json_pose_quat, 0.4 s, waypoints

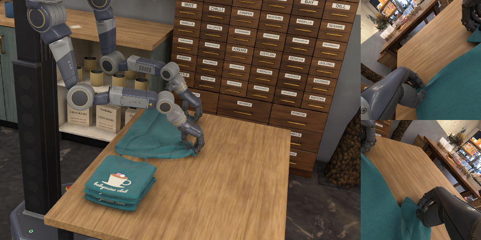R 608 -76 813, 3 1 -100, 90 43 3, 0, tips 17 44 121, 21 59 124, 4 59 123, -13 58 122, -28 60 109. L 544 169 813, 2 0 -100, -100 -1 -2, 0, tips 16 -43 120, 21 -58 124, 4 -59 124, -13 -58 122, -28 -60 109. Base. Camera 884 -1492 1642, -20 87 -44, 96 27 9
{"right": {"position": [0.608, -0.076, 0.813], "rotation": [0.008, 0.532, 0.847, 0.012], "gripper": 0.000, "thumb": [0.017, 0.044, 0.121], "index": [0.021, 0.059, 0.124], "middle": [0.004, 0.059, 0.123], "ring": [-0.013, 0.058, 0.122], "little": [-0.028, 0.060, 0.109]}, "left": {"position": [0.544, 0.169, 0.813], "rotation": [0.008, -0.712, 0.702, -0.006], "gripper": 0.000, "thumb": [0.016, -0.043, 0.120], "index": [0.021, -0.058, 0.124], "middle": [0.004, -0.059, 0.124], "ring": [-0.013, -0.058, 0.122], "little": [-0.028, -0.060, 0.109]}, "base": [0.000, 0.000, 0.000]}

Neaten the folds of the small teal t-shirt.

{"right": {"position": [0.605, -0.077, 0.806], "rotation": [0.003, 0.531, 0.847, 0.006], "gripper": 0.009, "thumb": [0.015, 0.035, 0.124], "index": [0.021, 0.058, 0.125], "middle": [0.004, 0.060, 0.125], "ring": [-0.013, 0.054, 0.122], "little": [-0.027, 0.057, 0.109]}, "left": {"position": [0.543, 0.170, 0.810], "rotation": [0.007, -0.712, 0.702, -0.003], "gripper": 0.007, "thumb": [0.016, -0.036, 0.123], "index": [0.021, -0.057, 0.124], "middle": [0.004, -0.058, 0.125], "ring": [-0.013, -0.054, 0.122], "little": [-0.028, -0.056, 0.109]}}
